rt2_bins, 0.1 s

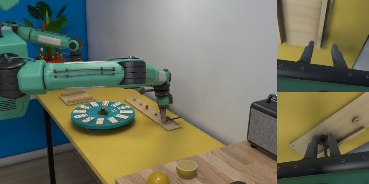R 734 -156 789, 12 5 -99, 40 91 10, 25. L 514 418 844, 0 0 -100, 2 100 0, 42. Base. Camera -94 -1458 1461, 44 83 -33, 88 -47 0

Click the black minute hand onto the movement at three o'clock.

0 128 128 128 128 128 128 197 128 128 128 128 128 128 158 128 128 128
